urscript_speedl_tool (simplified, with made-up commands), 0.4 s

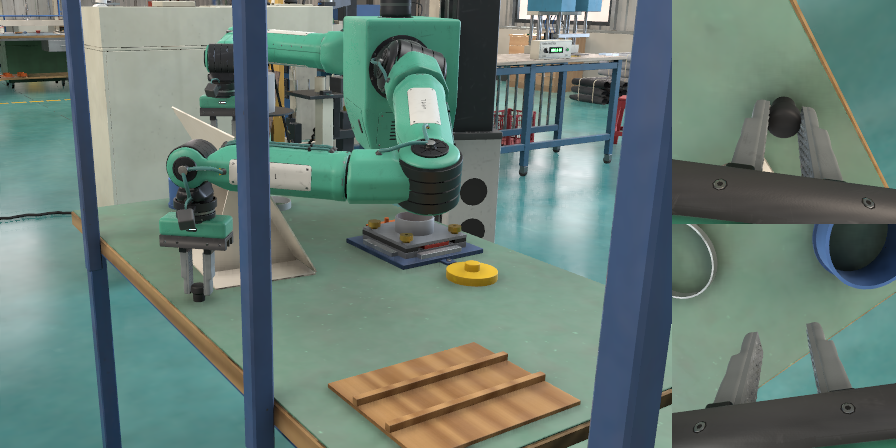R -271 340 1865, 0 100 0, -100 0 -2, 35. L -227 457 1196, -1 100 1, -99 -1 16, 23. Base. Camera 1262, 0 28 96, 100 -1 0

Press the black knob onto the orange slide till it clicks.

right: speedl(in_tool([0.000, 0.000, 0.000, 0.00, 0.00, 0.00]), a=5)
right: rq_move(173)
left: speedl(in_tool([0.001, 0.001, -0.094, 0.00, 0.00, 0.00]), a=5)
left: rq_move(255)
set_base([0.000, 0.000, 0.000])
